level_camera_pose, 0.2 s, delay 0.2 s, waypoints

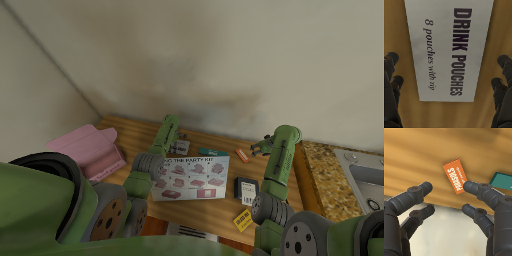R 391 689 333, -1 98 17, -100 0 -6, 40, tips 19 -28 147, 18 28 147, -18 28 147, -18 -28 146. L -122 815 460, 0 100 -1, -21 -1 -98, 126, tips 19 74 146, 18 -74 147, -18 -74 146, -18 74 147. Base. Camera 862, 0 81 59, 100 0 0
R598672333499598517400500494040t500500500i500500500m500500500r500500500 L470704365500600499479499402126t500500500i500500500m500500500r500500500 B500500500

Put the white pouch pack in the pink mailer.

R598672333499598518400500494040i500501500 L470712365500600500479500402126i500500499r500500499
